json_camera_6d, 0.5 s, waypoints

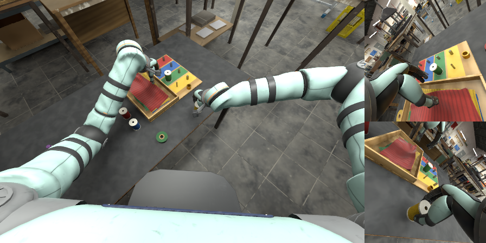R 71 -73 599, 1 44 90, -34 -84 41, 29, tips 13 17 105, 17 58 105, 3 59 105. L -124 -203 604, 1 43 90, -18 89 -43, 48, tips 13 -9 105, 18 -70 105, 3 -70 105. Base. Camera 582, -1 -44 -90
{"right": {"position": [0.071, -0.073, 0.599], "rotation": [-0.939, 0.315, -0.139, -0.344, -0.843, 0.413], "gripper": 0.029, "thumb": [0.013, 0.017, 0.105], "index": [0.017, 0.058, 0.105], "middle": [0.003, 0.059, 0.105]}, "left": {"position": [-0.124, -0.203, 0.604], "rotation": [0.984, 0.156, -0.089, -0.179, 0.887, -0.425], "gripper": 0.048, "thumb": [0.013, -0.009, 0.105], "index": [0.018, -0.070, 0.105], "middle": [0.003, -0.070, 0.105]}, "base": [0.000, 0.000, 0.000]}

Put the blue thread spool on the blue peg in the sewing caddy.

{"right": {"position": [0.043, -0.129, 0.583], "rotation": [-0.943, 0.304, -0.138, -0.333, -0.842, 0.423], "gripper": 0.014, "thumb": [0.014, 0.034, 0.101], "index": [0.017, 0.047, 0.102], "middle": [0.003, 0.053, 0.103]}, "left": {"position": [-0.164, -0.131, 0.573], "rotation": [0.998, 0.056, -0.039, -0.067, 0.895, -0.441], "gripper": 0.048, "thumb": [0.013, -0.008, 0.105], "index": [0.018, -0.070, 0.105], "middle": [0.003, -0.069, 0.105]}, "base": [0.000, 0.000, 0.000]}
